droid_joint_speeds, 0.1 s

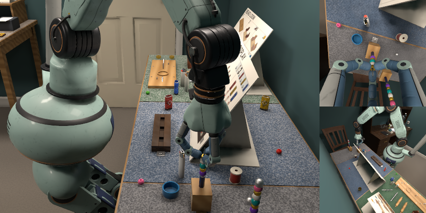R joints 69 30 99 12 49 -40, 169 -478 130, 1 0 -100, 80 -60 0, 9, tips 0 -13 131, 11 5 132, -11 6 132. Torso joints 248. Base. Camera -106 -951 548, 30 83 -47, 94 -34 0

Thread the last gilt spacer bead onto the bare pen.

[0.00, 0.00, 0.00, 0.00, 0.00, 0.00, 1.00, 0.000, 0.000, 0.000, 0.000, 0.000, 0.000, 0.000, 0.000, 0.000, 0.000, 0.000, 0.000, 0.00]
